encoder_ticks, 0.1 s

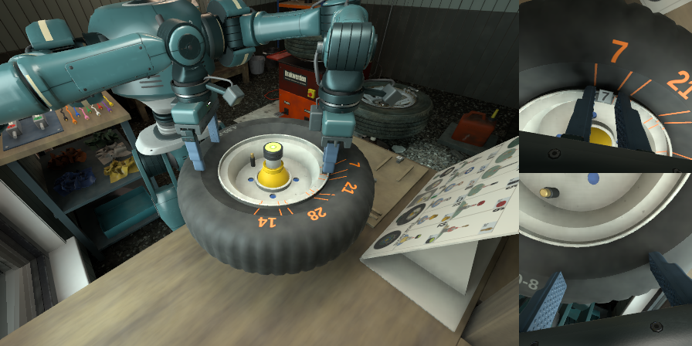R joints 98 24 -86 113 -80 94 -135, 355 -35 228, 0 0 -100, 72 -70 0, 90. L joints 99 29 -94 79 -82 92 -85, 534 146 218, 0 0 -100, 71 -70 0, 22. Torso joints 435. Base. Camera 780 -166 526, -64 39 -66, 56 83 -6
3161,2316,1075,3339,1135,3116,510,90,3172,2381,983,2952,1111,3098,1085,22,435,0,0,2048

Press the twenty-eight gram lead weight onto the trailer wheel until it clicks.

3160,2316,1074,3339,1135,3116,510,90,3171,2381,983,2955,1110,3096,1088,22,435,0,0,2048
